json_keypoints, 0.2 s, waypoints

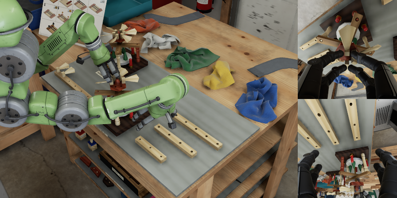R 454 -318 1023, 13 48 -87, -97 26 0, 124, tips 19 -70 147, 18 70 147, -18 70 146, -18 -70 146. L 462 -80 1080, 29 -20 -94, 52 85 -2, 14, tips 18 14 145, 18 -16 146, -18 -8 146, -18 9 145. Base. Camera -177 -999 1885, 51 57 -64, 73 -68 -2
{"right": {"points": [438.4, -376.1, 1126.7, 523.4, -337.1, 1022.5, 384.0, -299.6, 1022.8], "thumb": [18.6, -70.5, 146.7], "index": [18.4, 69.9, 146.6], "middle": [-18.4, 70.4, 146.2], "ring": [-18.4, -69.9, 146.5]}, "left": {"points": [427.8, -55.4, 1191.8, 471.4, -65.4, 1079.1, 453.5, -94.4, 1079.9], "thumb": [18.3, 14.3, 145.3], "index": [18.4, -15.8, 145.8], "middle": [-18.4, -8.1, 145.9], "ring": [-18.4, 9.2, 145.5]}, "base": [0.0, 0.0, 0.000]}

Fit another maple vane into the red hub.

{"right": {"points": [438.4, -376.2, 1126.6, 523.8, -337.3, 1022.3, 383.6, -299.7, 1022.7], "thumb": [18.6, -70.6, 146.7], "index": [18.4, 69.8, 146.4], "middle": [-18.4, 70.0, 146.1], "ring": [-18.4, -69.9, 146.3]}, "left": {"points": [445.2, -39.7, 1203.7, 489.9, -49.8, 1090.9, 465.7, -83.3, 1091.9], "thumb": [18.3, 17.4, 146.4], "index": [18.4, -18.7, 146.1], "middle": [-18.4, -15.8, 146.6], "ring": [-18.4, 15.9, 146.2]}, "base": [0.1, 0.0, 0.000]}
